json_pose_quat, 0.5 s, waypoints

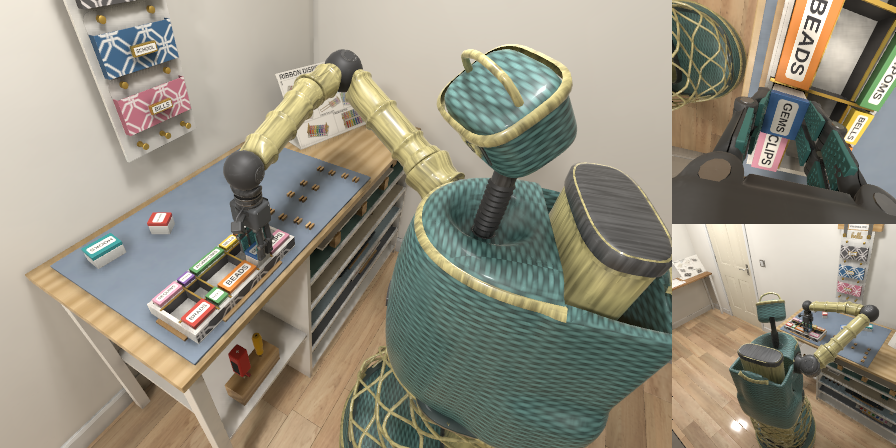R 554 -33 93, 0 0 -100, 97 -26 0, 41. Base. Camera 195 574 768, 18 -73 -66, -96 -27 3
{"arm": {"position": [0.554, -0.033, 0.093], "rotation": [0.001, 0.793, 0.609, -0.003], "gripper": 0.041}, "base": [0.000, 0.000, 0.000]}

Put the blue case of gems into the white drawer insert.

{"arm": {"position": [0.555, -0.033, 0.068], "rotation": [0.000, 0.793, 0.609, -0.002], "gripper": 0.037}}
